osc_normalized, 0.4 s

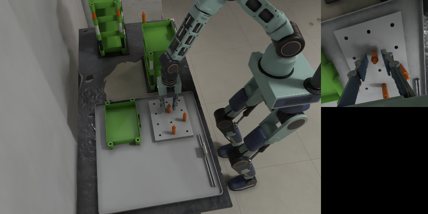R 496 5 64, 0 0 -100, -100 0 0, 38. Base. Camera 653 800 1128, -9 -60 -80, -99 16 -1

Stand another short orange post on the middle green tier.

[0.001, 0.000, -0.003, 0.000, 0.000, 0.014, 1.00, 0.000, 0.000, 0.000]
